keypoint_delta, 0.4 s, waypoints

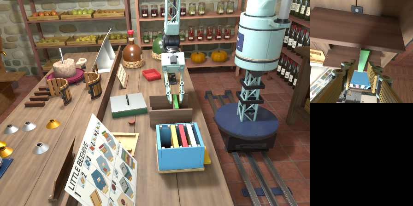R 78 595 1060, 1 62 -78, 100 0 2, 36. Base. Camera 706, -2 50 86, 100 4 0

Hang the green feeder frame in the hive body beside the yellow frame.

R500500500529500500471500500 B500500500
